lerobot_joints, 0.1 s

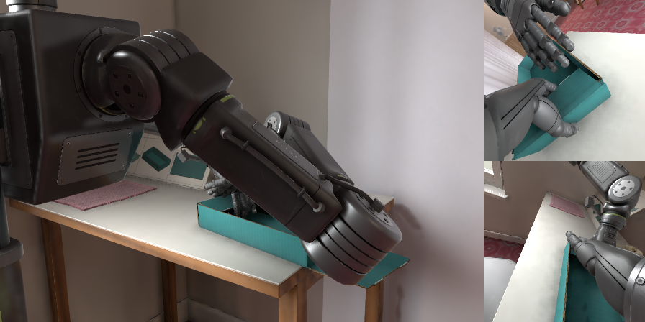R joints 17 49 -26 129 -101 77 172, 350 -126 808, -26 14 -95, 45 89 0, 25, tips 46 87 62, 22 121 82, 4 129 85, -15 122 82, -33 103 71. L joints 76 20 -96 86 100 -53 -45, 461 -45 757, 2 8 -100, 23 97 8, 42, tips 12 -11 104, 18 -67 105, 3 -64 105, -10 -61 102, -23 -86 87. Torso joints 620. Base. Camera -332 -597 1082, 82 53 -20, 54 -84 -1
{"right_j1.pos": 17.4, "right_j2.pos": 48.9, "right_j3.pos": -26.4, "right_j4.pos": 128.5, "right_j5.pos": -100.6, "right_j6.pos": 77.1, "right_j7.pos": 172.4, "right_grip.pos": 31, "right_thumb_x.pos": 46.4, "right_thumb_y.pos": 87.2, "right_thumb_z.pos": 62.3, "right_index_x.pos": 22.1, "right_index_y.pos": 120.5, "right_index_z.pos": 81.8, "right_middle_x.pos": 3.7, "right_middle_y.pos": 129.1, "right_middle_z.pos": 85.5, "right_ring_x.pos": -14.8, "right_ring_y.pos": 122.0, "right_ring_z.pos": 81.9, "right_little_x.pos": -33.2, "right_little_y.pos": 103.4, "right_little_z.pos": 71.2, "left_j1.pos": 76.3, "left_j2.pos": 19.6, "left_j3.pos": -96.2, "left_j4.pos": 85.9, "left_j5.pos": 100.0, "left_j6.pos": -53.2, "left_j7.pos": -44.7, "left_grip.pos": 52, "left_thumb_x.pos": 12.3, "left_thumb_y.pos": -11.5, "left_thumb_z.pos": 104.3, "left_index_x.pos": 17.8, "left_index_y.pos": -67.3, "left_index_z.pos": 104.9, "left_middle_x.pos": 3.3, "left_middle_y.pos": -64.4, "left_middle_z.pos": 105.1, "left_ring_x.pos": -10.0, "left_ring_y.pos": -61.5, "left_ring_z.pos": 102.1, "left_little_x.pos": -22.9, "left_little_y.pos": -86.4, "left_little_z.pos": 86.6, "t1.pos": 620.1, "forward.pos": 0.0, "left.pos": 0.0, "turn_left.pos": 0.0}

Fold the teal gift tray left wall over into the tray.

{"right_j1.pos": 15.6, "right_j2.pos": 46.1, "right_j3.pos": -25.9, "right_j4.pos": 127.5, "right_j5.pos": -103.2, "right_j6.pos": 78.1, "right_j7.pos": 171.9, "right_grip.pos": 31, "right_thumb_x.pos": 46.5, "right_thumb_y.pos": 87.1, "right_thumb_z.pos": 62.4, "right_index_x.pos": 22.0, "right_index_y.pos": 120.6, "right_index_z.pos": 82.0, "right_middle_x.pos": 3.6, "right_middle_y.pos": 128.6, "right_middle_z.pos": 85.6, "right_ring_x.pos": -14.8, "right_ring_y.pos": 122.3, "right_ring_z.pos": 82.2, "right_little_x.pos": -33.2, "right_little_y.pos": 103.4, "right_little_z.pos": 71.3, "left_j1.pos": 76.1, "left_j2.pos": 19.4, "left_j3.pos": -96.4, "left_j4.pos": 85.5, "left_j5.pos": 100.0, "left_j6.pos": -53.2, "left_j7.pos": -44.7, "left_grip.pos": 48, "left_thumb_x.pos": 12.5, "left_thumb_y.pos": -14.8, "left_thumb_z.pos": 104.2, "left_index_x.pos": 17.6, "left_index_y.pos": -67.5, "left_index_z.pos": 105.8, "left_middle_x.pos": 3.3, "left_middle_y.pos": -64.3, "left_middle_z.pos": 105.1, "left_ring_x.pos": -10.1, "left_ring_y.pos": -61.5, "left_ring_z.pos": 102.1, "left_little_x.pos": -23.3, "left_little_y.pos": -85.3, "left_little_z.pos": 87.6, "t1.pos": 619.2, "forward.pos": -0.2, "left.pos": 0.0, "turn_left.pos": 0.0}
